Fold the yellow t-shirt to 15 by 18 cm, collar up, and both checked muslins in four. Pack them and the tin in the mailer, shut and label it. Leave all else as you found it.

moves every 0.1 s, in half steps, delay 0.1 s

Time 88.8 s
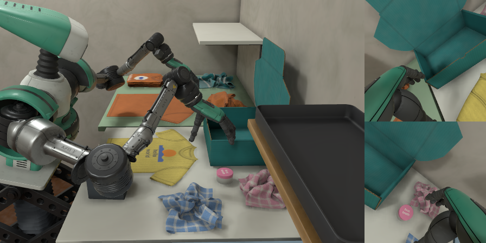C523 R527611484500600500600500502096t515488623i521606624m504606625r487607622l472604602e463597416 L504604583500600500400500497096t515512623i521394624m504394625r488393622l472396602e424603626

hold
B497502500
B490506500
R498498502 B480513500
B470519500
B462525500
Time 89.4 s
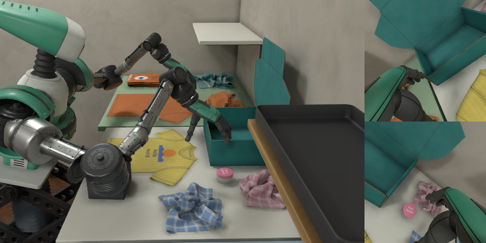C523 R522612487500600500600500501096t515488623i521606624m504606625r487607622l472604602e459597418 L499605585499600500400499497096t515512623i521394624m504394625r488393622l472396602e420604628

B456528500
B453530500
L498498500 B452531500
B453531501
B456528501
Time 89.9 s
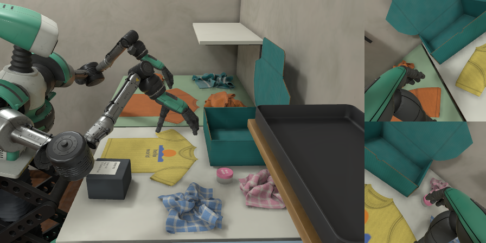C523 R497611502500600500600500502096t515488623i521606624m504606625r487607622l472604602e436597432 L474604601500600500400500497096t515512623i521394624m504394625r488393622l472396602e397603642

B461524500
B469520500
B478515500
B488508500
hold
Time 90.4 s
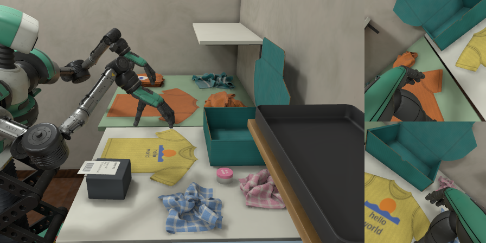C523 R480611513501600500600499502096t515488623i521606624m504606625r487607622l472604602e418597444 L457604611500600500400500497096t515512623i521394624m504394625r488393622l472396602e378603654

hold
hold
hold
hold
hold
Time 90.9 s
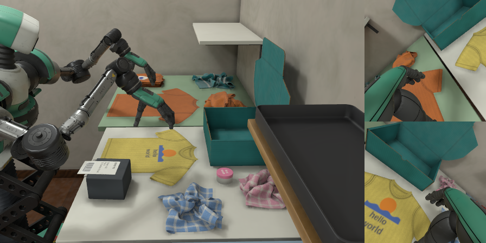C523 R480611513500600500600500502096t515488623i521606624m504606625r487607622l472604602e417597444 L457604611500600500400500497096t515512623i521394624m504394625r488393622l472396602e377603654

hold
hold
R500494500 L500494500
R498478500e496500509 L498480500e498488498
R496462501500500498500e490492519 L496464499500500498500e495472495
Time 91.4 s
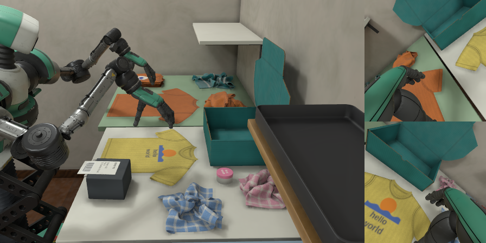C523 R480610513500600500600500502096t515488623i521606624m504606625r487607622l472604602e417597445 L457604611500600500400500497096t515512623i521394624m504394625r488393622l472396602e377603654

R496448501e486478520 L496448499e493458493
R496444499e488470522 L496444499e498456489
R500446500e488466520 L498448500500500500500e498456489
R502452500e487464516 L500452500e496456491
R500458500e485464513 L502458500e493458493
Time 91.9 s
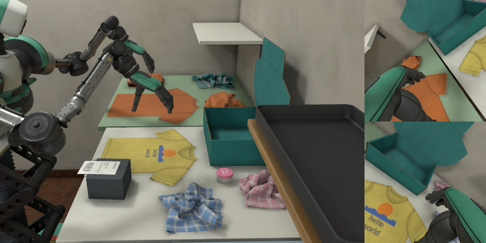C523 R480597513501600500600499502096t515488623i521606624m504606625r487607622l472604602e414591450 L456590611501600500400501497096t515512623i521394624m504394625r488393622l472396602e377593652

R500458500e485464513 L500458500e493456493
R500458500e487464514 L500458500e495458493
R500460500e487466514 L500458500e497460493
R502464500e487470514 L502462500e498462491
R502464502e488472518 L502464498e496462491
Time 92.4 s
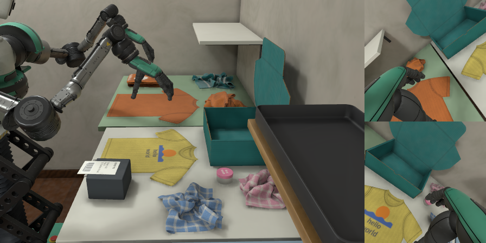C523 R480586513501600500600499501096t515488623i521606624m504606625r487607622l472604602e411581454 L456579611501600500400501497096t515512623i521394624m504394625r488393622l472396602e376582650

R502470500e486476518 L502470500500500502500e493464493
R500484500e487488516 L500482500e493474495
R500496500e492500511 L500496500e495492495
hold
hold
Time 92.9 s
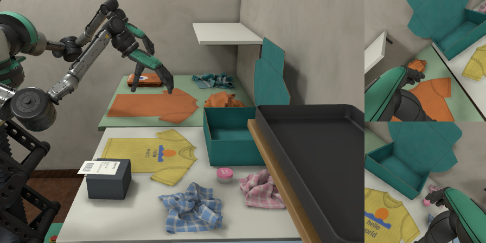C523 R480581513500600500600500502096t515488623i521606624m504606625r487607622l472604602e408577458 L457574611500600500400500497096t515512623i521394624m504394625r488393622l472396602e375575648

R502496498500500500500
hold
R494500499500498500500t500505501i500495501m500495500r500495500l500497502 L497502495t500495501i500505501m500505500r500505500l500503502
R486510497500496500500t500510501i500490501m500489500r500489500l500492504 L493512484500504500500t500490501i500510501m500511500r500511500l500508504
R478520496500494500500t500511501i500488501m500488500r500488500l500491504 L489524473500508500500t500489501i500512501m500512500r500512500l500509505
